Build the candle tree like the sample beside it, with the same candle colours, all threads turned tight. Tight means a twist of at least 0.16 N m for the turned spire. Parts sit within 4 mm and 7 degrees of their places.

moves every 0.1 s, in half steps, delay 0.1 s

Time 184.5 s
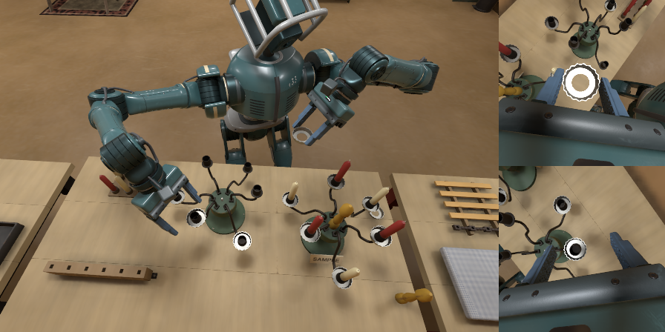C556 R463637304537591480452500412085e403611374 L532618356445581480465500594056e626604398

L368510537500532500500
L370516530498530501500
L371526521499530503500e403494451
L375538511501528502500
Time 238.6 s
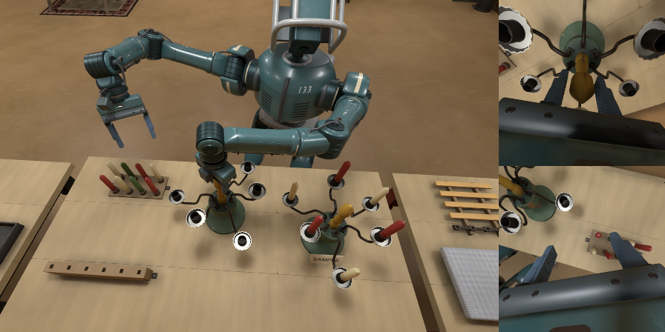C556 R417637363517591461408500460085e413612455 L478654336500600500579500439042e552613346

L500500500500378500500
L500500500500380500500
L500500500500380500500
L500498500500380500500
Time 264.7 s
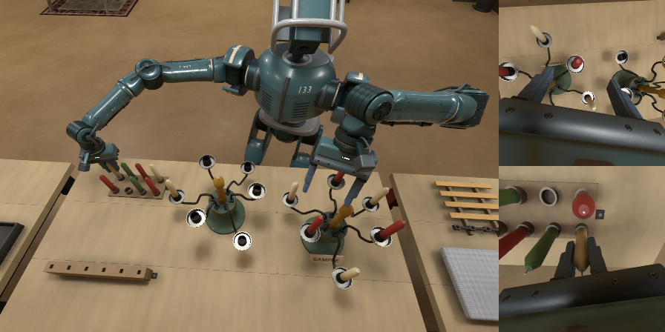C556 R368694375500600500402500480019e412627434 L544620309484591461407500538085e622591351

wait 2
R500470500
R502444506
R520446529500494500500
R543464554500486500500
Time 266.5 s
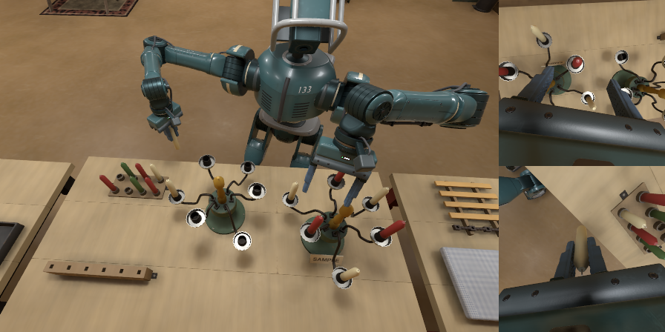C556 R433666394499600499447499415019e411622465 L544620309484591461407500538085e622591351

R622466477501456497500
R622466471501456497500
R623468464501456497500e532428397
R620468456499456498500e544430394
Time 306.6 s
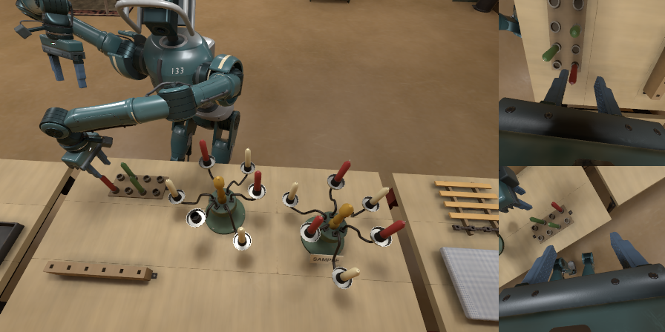C556 R358619409484590461408500538086e314591480 L375665358501600500475500403042e447607371

L458556519501510502500
L480542508
L494522500
hold
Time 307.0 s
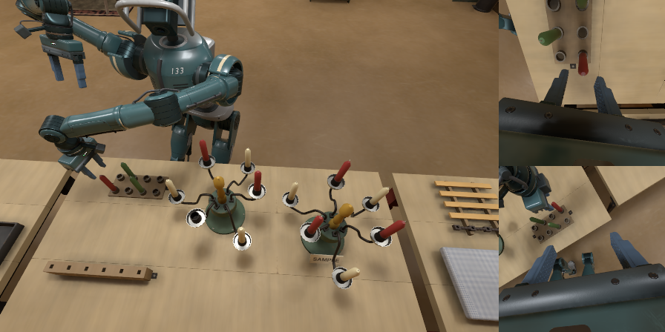C556 R358619409484590461408500538086e314591480 L367676362500600501468501405042e441612372

hold
L500500500
L500504500
L500524500
L499546498
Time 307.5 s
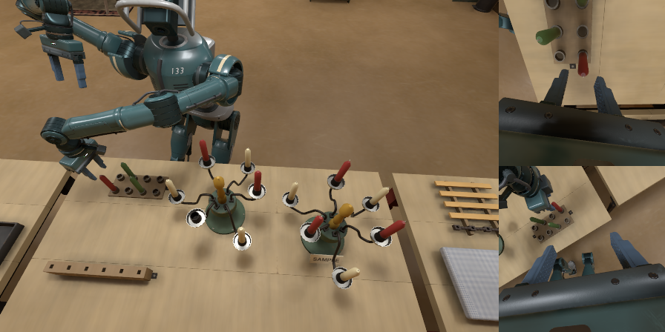C556 R358619409484590461408500538086e314591480 L367677361500600500469500405042e441613372

L499558496
L497560497500502500496
L497552499
L500540500498500501462
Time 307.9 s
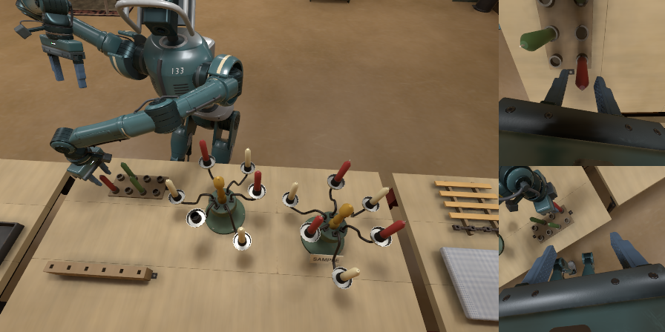C556 R358619409484590461408500538086e314591480 L367688361500600501468501405038e440618371

L500524500
L500514500
hold
hold
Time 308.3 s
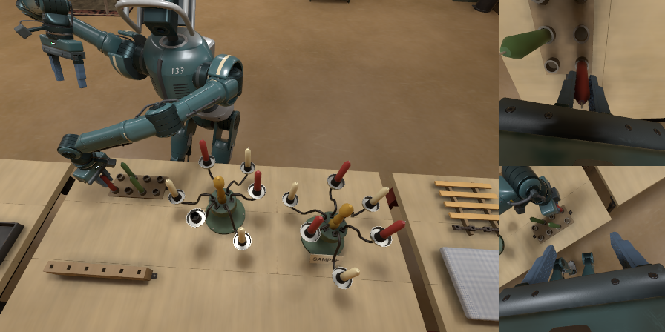C556 R358619409484590461408500538086e314591480 L367693361500600500468500405019e439621371

hold
L500476500
L506448498
L527438483500494500500
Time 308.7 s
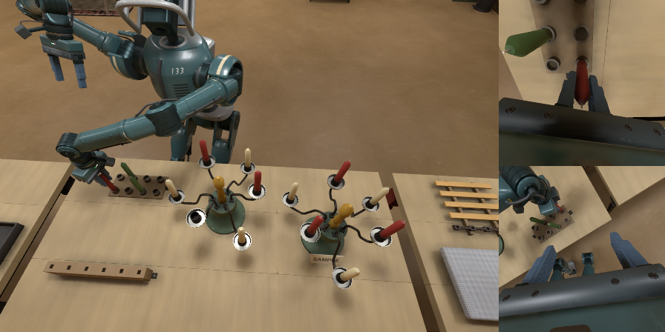C556 R357620409484591461408500538086e314591480 L367690361499600500468500405019e439620371

L553444470502486499500
L577444454502480499500
L589442447500478500500
L594440445500476500500
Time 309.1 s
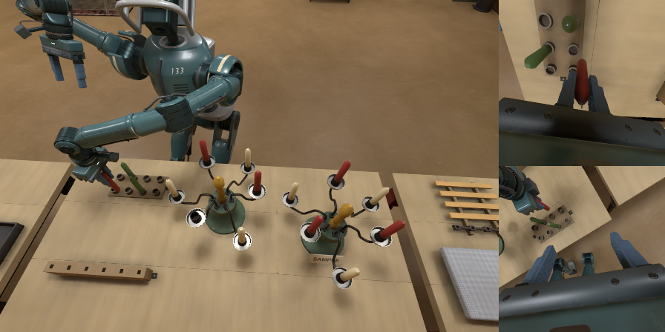C556 R358619409484590461408500538086e314591480 L379678353500600500479500402019e450612367

L596440444501476497500
L596442444501476497500
L594442445500476500500
L596442444500476500500
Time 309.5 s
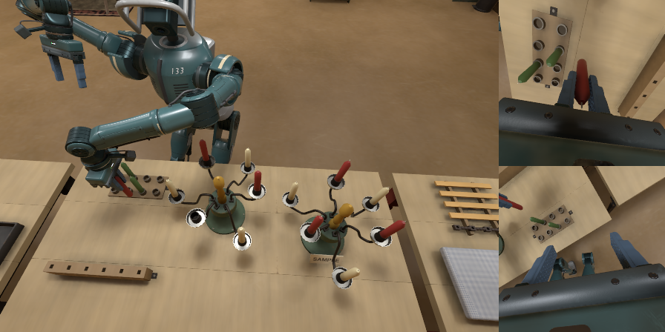C556 R358619409484590461408500538086e314591480 L400665342500600500497500400019e469604363

L598442444499474498500
L598444444499474498500
L596442444500476500500e561480512
L596444444502476499500e553482513
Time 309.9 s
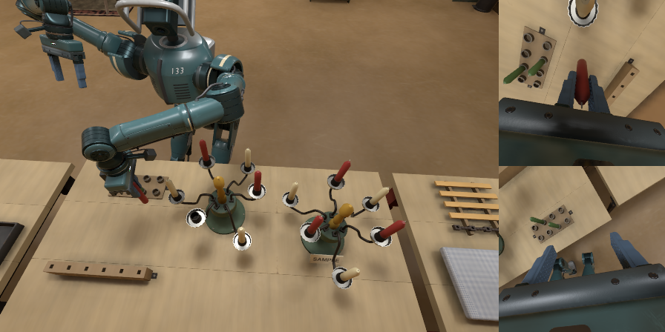C556 R358619409484590461408500538086e314591480 L423651328500600500518500402019e489598365

L596444444500476500500
L598446444499476498500
L595448447499476498500
L583456454500478500500
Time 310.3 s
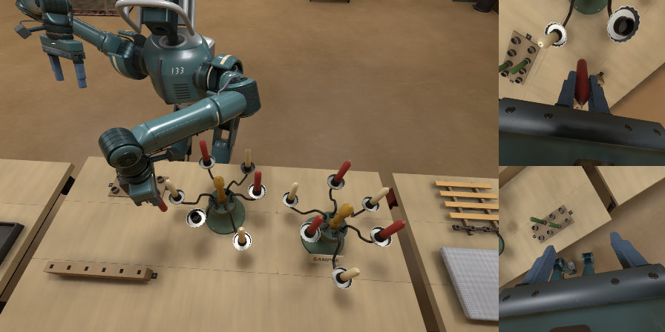C556 R358619409484590461408500538086e314591480 L441640317500600500533500406019e496596366

L568464460500482500500
L550476469499488498500
L531488481499492498500
L514496492
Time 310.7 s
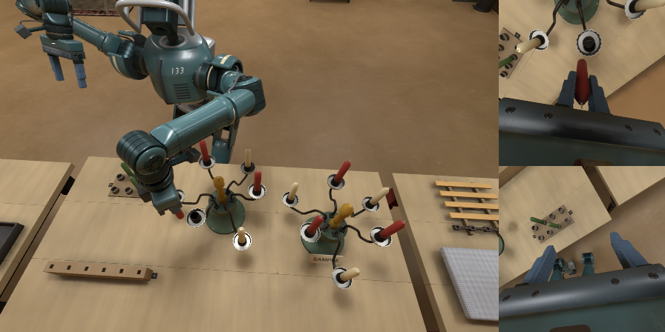C556 R358619409484590461408500538086e314591480 L454634310500600500544500410019e499596367

L504498499
hold
hold
L513500506
L529502512
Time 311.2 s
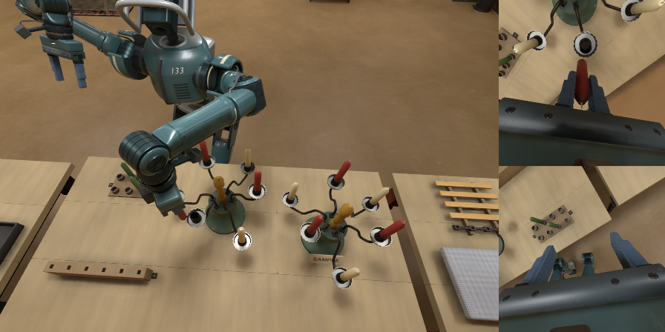C556 R358619409484590461408500538086e314591480 L455633309500600500545500411019e500596367

L534506515
L524508512
L513514506
L505520502
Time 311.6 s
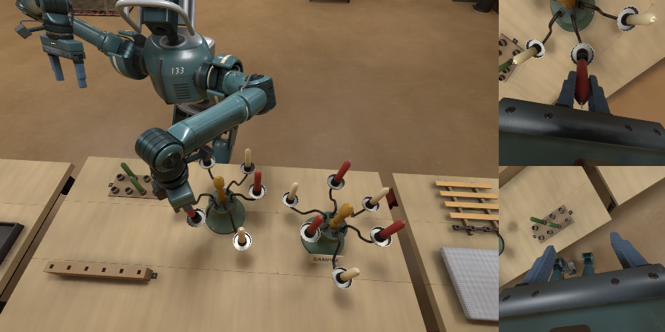C556 R358619409484590461408500538086e314591480 L461635312500600500545500410019e507597369

L502526499
L500526500
L500518500
hold
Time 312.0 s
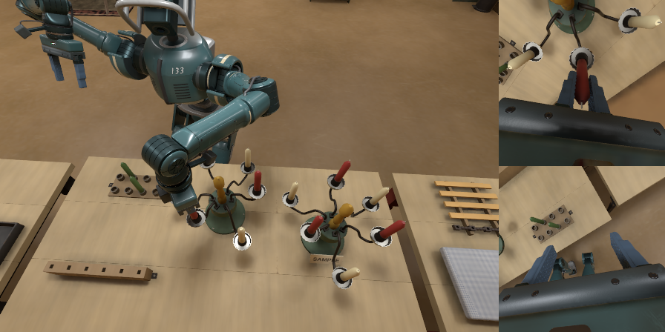C556 R358619409484590461408500538086e314590480 L462640312500600500545500411019e509599369

hold
hold
L500516500
L501530502
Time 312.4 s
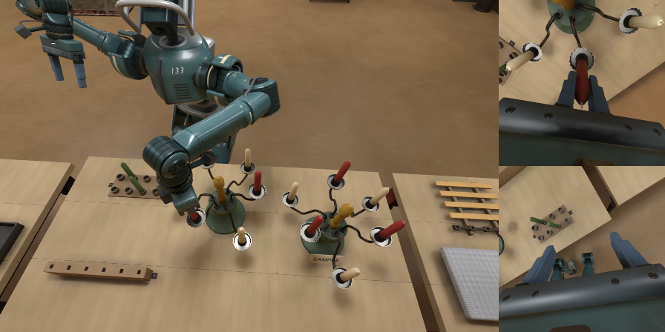C556 R358619409484590461408500538086e314591480 L462640312500600500545500410019e509599369

L501534502
L500528500
L500518500
hold
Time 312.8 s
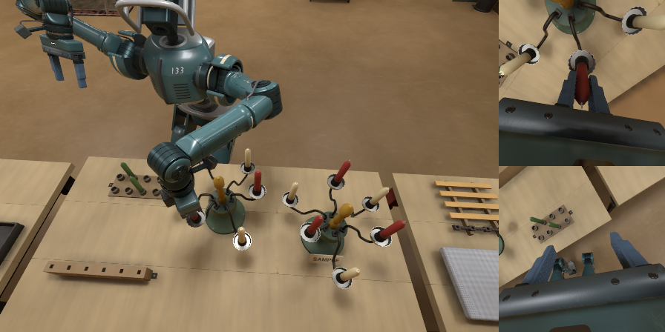C556 R358619409484590461408500538086e314590480 L462645312500600499545499411019e511600369

hold
L503514501502500499515
hold
L502510499
hold
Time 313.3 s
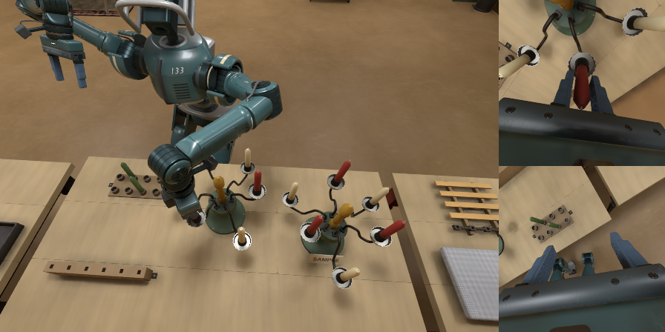C556 R358620409484590461408500538086e314591480 L462647312501600500545500410030e511601368

L498494501
L498476501
L500454500
L500428500
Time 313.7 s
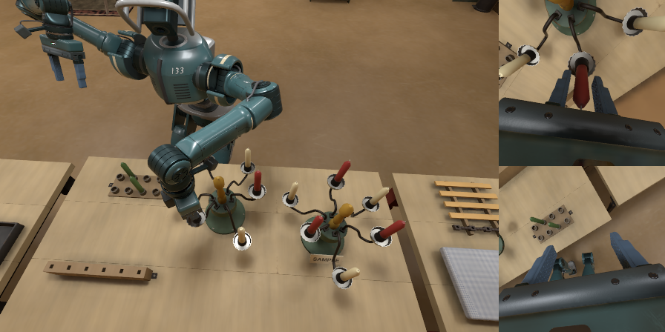C556 R358619409484590461408500538086e314590480 L462643312500600500545500410034e510599369

L496414501500500500526
L481416507e461462509
L467426513
L458436519500500500500
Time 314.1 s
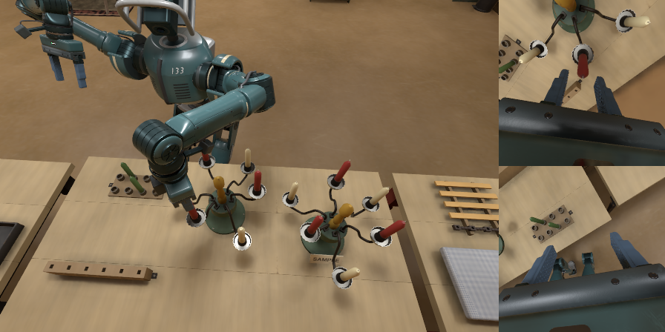C556 R358619409484590461408500538086e314590480 L461628313500600500545500410046e504594370

L460450518
L470468512
L481486507
L489496504
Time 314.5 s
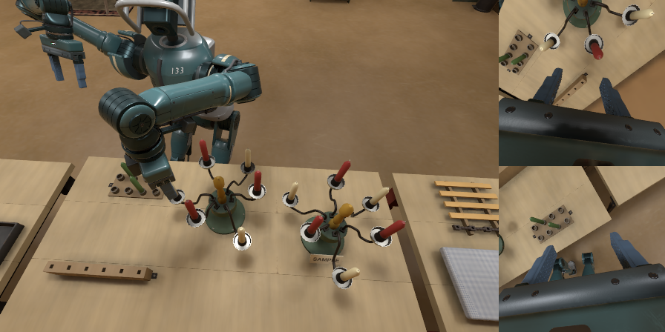C556 R358619409484590461408500538086e314590480 L453617316500600500545500410060e496589371

hold
hold
hold
hold
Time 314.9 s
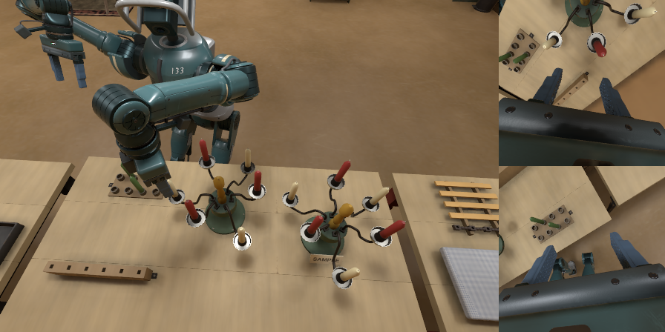C556 R358619409484590461408500538086e314591480 L451616317500600500545500410060e495589371

hold
hold
hold
hold
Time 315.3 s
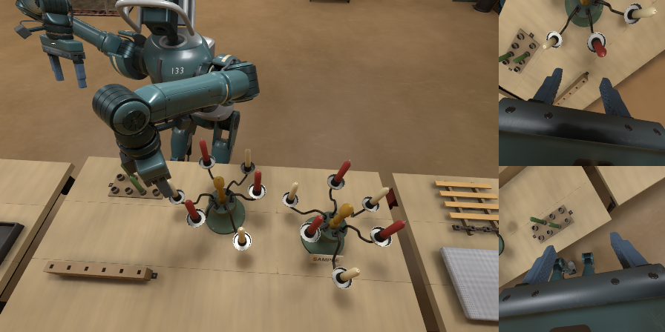C556 R358619409484590461408500538086e314591480 L451616317500600500545500410060e495589371

hold
hold
hold
hold
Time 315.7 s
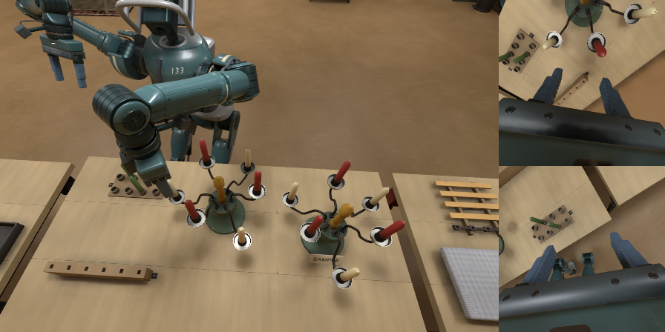C556 R358619409484590461408500538086e314591480 L451616317500600500545500410060e495589371

done
